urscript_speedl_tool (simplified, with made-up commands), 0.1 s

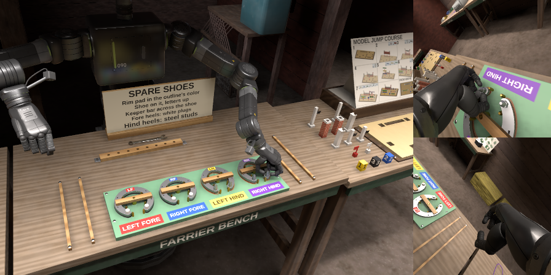R -399 619 744, 1 100 0, 70 0 -72, 10, tips 17 29 106, 17 65 108, 7 43 74, -10 40 66, -22 39 59. L 302 888 998, 0 100 0, -98 0 18, 9, tips 17 -30 107, 18 -64 108, 6 -44 74, -10 -41 66, -21 -39 59. Base. Camera 920, 4 59 81, 100 -7 0

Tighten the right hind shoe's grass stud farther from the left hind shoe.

right: speedl(in_tool([0.000, 0.000, 0.000, 0.00, 0.00, 0.00]), a=5)
right: rq_move(229)
right: set_thumb([0.000, 0.000, 0.000])
right: set_index([0.000, 0.000, 0.000])
right: set_middle([0.000, 0.000, 0.000])
right: set_ring([0.000, 0.000, 0.000])
right: set_little([0.000, 0.000, 0.000])
left: speedl(in_tool([-0.004, -0.007, 0.004, 0.00, -0.01, 0.09]), a=5)
left: rq_move(238)
left: set_thumb([0.000, -0.031, 0.000])
left: set_index([0.001, 0.031, 0.000])
left: set_middle([0.000, 0.000, 0.000])
left: set_ring([0.000, 0.000, 0.000])
left: set_little([0.000, 0.000, 0.000])
set_base([0.000, 0.000, 0.00])
